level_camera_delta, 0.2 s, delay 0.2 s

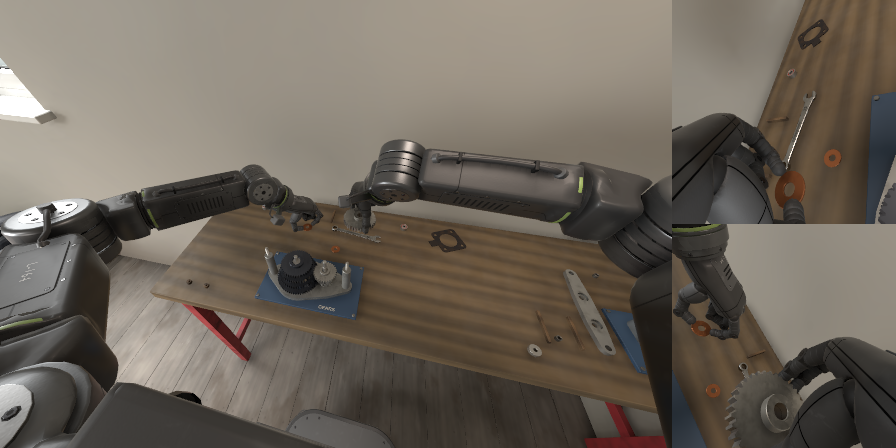R 56 365 372, 0 100 -1, -23 1 97, 61, tips 14 1 105, 20 75 106, 5 75 105, -9 36 47, -18 35 42. L -78 481 446, 0 100 0, -86 0 -52, 13, tips 14 -21 91, 15 -56 92, 5 -37 57, -8 -34 50, -18 -33 46. Base. Camera 1427, 0 72 69, 100 0 0

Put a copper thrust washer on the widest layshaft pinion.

R502499500500500500485t499519499i500491500m499491499r500500500l500500500 L502500500500500500487t500497499i501505498m500500499r500500500l500500499 B489526519
